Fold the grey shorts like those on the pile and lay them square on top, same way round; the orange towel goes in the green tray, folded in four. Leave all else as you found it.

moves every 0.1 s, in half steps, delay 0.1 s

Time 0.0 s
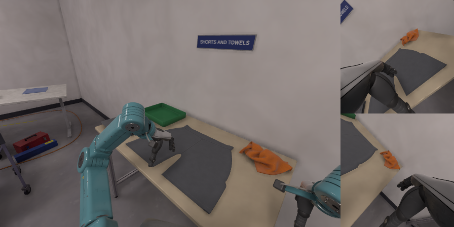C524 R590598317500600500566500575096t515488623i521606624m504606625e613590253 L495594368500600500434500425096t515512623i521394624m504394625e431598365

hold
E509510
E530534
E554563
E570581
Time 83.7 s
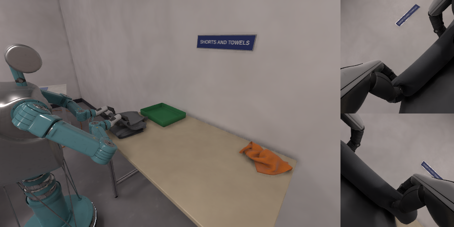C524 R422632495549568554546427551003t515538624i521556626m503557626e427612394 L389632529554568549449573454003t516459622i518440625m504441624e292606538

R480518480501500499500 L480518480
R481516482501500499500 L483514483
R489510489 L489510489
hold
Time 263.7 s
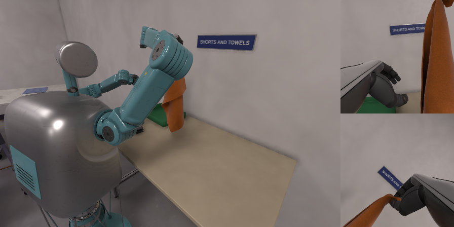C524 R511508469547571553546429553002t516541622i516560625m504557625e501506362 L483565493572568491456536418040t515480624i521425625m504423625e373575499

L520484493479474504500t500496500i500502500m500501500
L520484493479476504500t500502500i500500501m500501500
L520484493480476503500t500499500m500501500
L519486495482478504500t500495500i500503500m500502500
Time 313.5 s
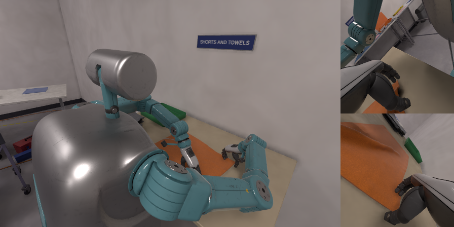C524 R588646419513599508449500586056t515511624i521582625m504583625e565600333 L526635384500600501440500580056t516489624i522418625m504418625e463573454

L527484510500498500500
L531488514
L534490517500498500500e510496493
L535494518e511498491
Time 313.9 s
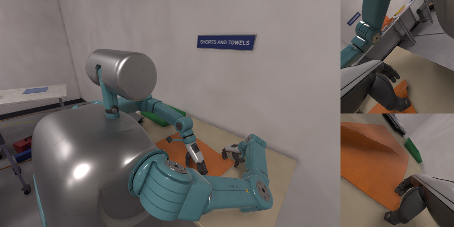C524 R588646419513599508449500586056t515511624i521582625m504583625e565600333 L532631387500600500439500579056t516489624i522418625m504418625e465572453

L535496518499498499500e510502490
L534498517
L530498515
L518500510
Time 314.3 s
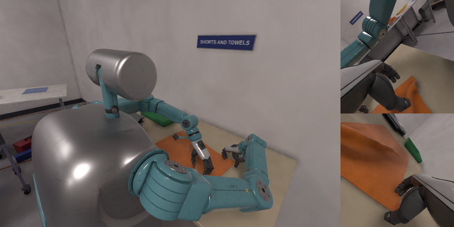C524 R588646419513599508449500586056t515511624i521582625m504583625e565600333 L539630391500600499438500579056t516489624i522418625m504418625e467572451

Ri501500501
L501500501
hold
R500504500 L501502499
L500506492
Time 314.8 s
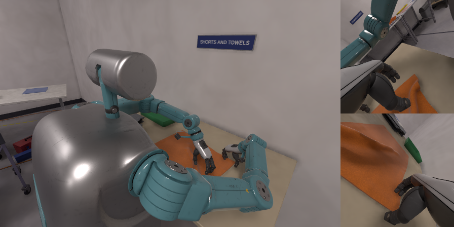C524 R588646419513599508449499586056t515511624i521582626m504583625e565600333 L541630392500600500438500579056t516489624i522418625m504418625e468573450

Ri500500499 L500510483501498501500t499499500
R500502500 L503516477
Ri500501499 L504518476500498500500
R500502500 L503522477i500501500
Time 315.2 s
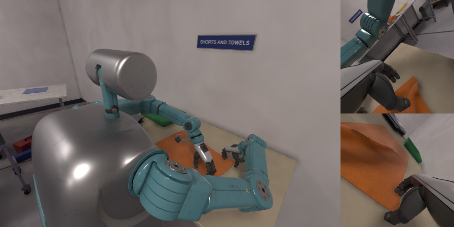C524 R588646419513599508449499586056t515511624i521582625m504583625e565600333 L541633388499600500437500578056t515489624i522418625m504418625e470573448

R500502500 L500524477500498500500t500499500
L500524480m500501500
L501526484501498499500
L501528487
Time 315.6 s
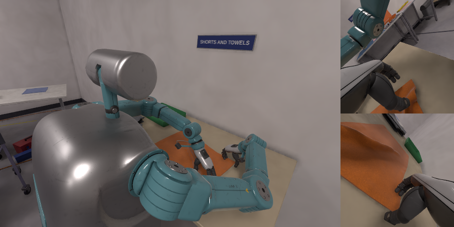C524 R588646419513599508449500586056t515511624i521582625m504583625e565600334 L542638383499600500436500577055t515488624i521418625m504418625e472576446

Ri500500501 L503526489
R500504500 L501524493
L500522494
R500502500 L500514497
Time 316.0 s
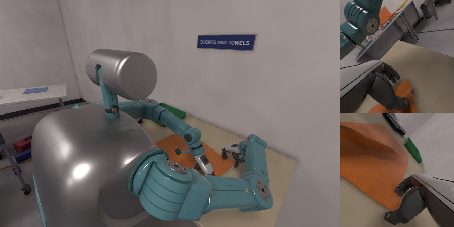C524 R588646419513599508449499586056t515511624i521582626m504583625e565600334 L542644381500600501436499577054t515488624i521419625m504419625e473579444

hold
Ri501501500
R500504500
hold
L500504500
L500508500
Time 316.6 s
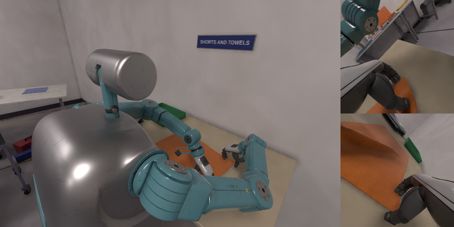C524 R588646419513599508449499586056t515511624i521582626m504583625e565600334 L542645381500600500436500577054t515488624i521419625m504419625e473580443

L500510500
R500504500 L500512500
Ri500501500 L500514500
R500506500 L500514500
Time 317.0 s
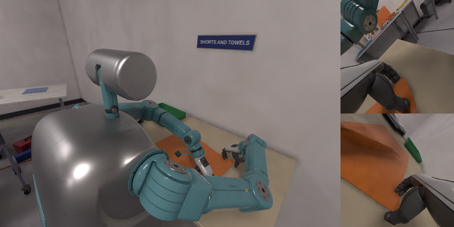C524 R588646419513599508449499586056t515511624i521582626m504583625e565600334 L542646381500600501436500577055t515489624i521419625m504419625e473581443

hold
L500512503
Lt501497501
hold
Ri501502500 Li499500500
hold
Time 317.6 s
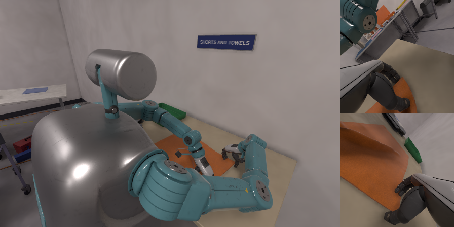C524 R588646419513599509449499586056t515511624i521582625m504583625e565601334 L542646381500600501436499577055t515489625i521418625m504419625e474581443

Rt500503500i500498500m500498501 Lt500496500i500503500m500503500
Rt500505500i500495500m500496501 Lt500495500i500504500m500504500
Rm500495500 L500510503
Ri500497500m500499500
Rt501511499i500492499m500497499 Lt500494500i500504500m500502500
Rt500501500i500499500m500499500 Lt501484498i500510499m500505499
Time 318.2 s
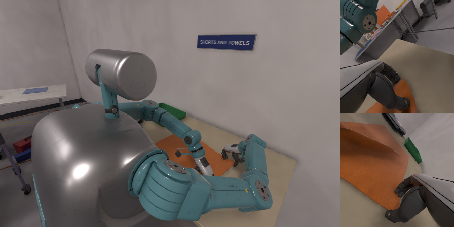C524 R588646419513599509449499586049t515516624i521579625m504579625e565601334 L542646381499600501436499577051t515488625i521422625m504423625e474580443

R503504500499500499500t500507499i500494500m500496500 Lt501474495i500516497m500508498
Rt501516497i500488499m500492499 Lt502468492i500518495m500511497
R501506499t502528492i500481496m500488497 L500508500t502475493i500515496m500511498
R501506499i500482496m500489498 L500506500t501491498i500507499
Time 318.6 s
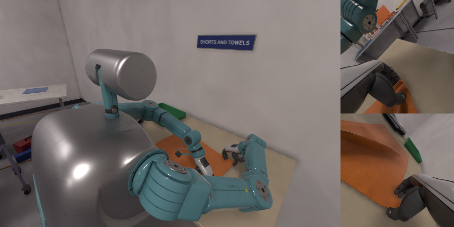C524 R588646420513599509449499586035t516524624i521574625m504575625e565601334 L542646381500600501436499577019t516467621i521437623m504430623e474581443

Rt501511497i500490498m500492499 L500506500t500502502i500501501m500503501
Rt499497502i500499501m500497501 L499508501t500504502i500500501
Rt499494503i500501501 L499512501t500506503i500500501m500501501
R503504500t499493503i500501501 Lt499507503i500500501m500501501
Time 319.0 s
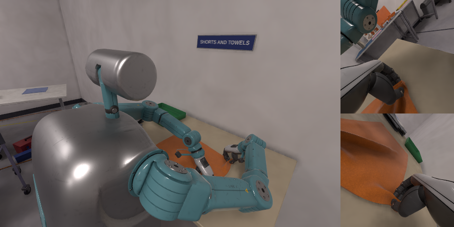C524 R588646419514599508449500586005t517542619i521560623m504564623e565601334 L542647381500600500436500577009t516462620i521440623m504436624e473581443

R503506500t499494503i500502501m500499501 Lt499508503i500498501
Rt499495502m500500501 L497512503i500498501
Rt500496502i500503502
Rt500495501i500504501m500501500 L499512504t500508503i500498501m500499501
Rt500493502i500505502m500503501 L499510504t500509503i500495501m500497501
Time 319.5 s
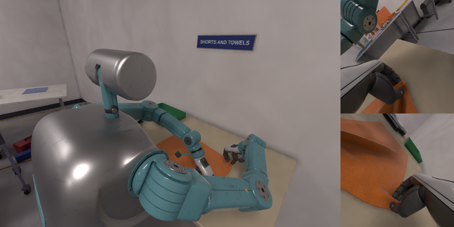C524 R588646419514599508449500586012t515535623i521561624m504564625e565601334 L542646380501600500436500577010t516463621i521439624m504437625e473581443

R501506499t500492501i500506501 Lt500510503i500494501m500496501
Rt500492501i500506501m500503500 Lt499510503i500494501
Rt500493501i501506501m500502500 Lt499511503i500495501m500496500
Rt500501501i501501501m500497500 Lt499505502i500501500m500502500
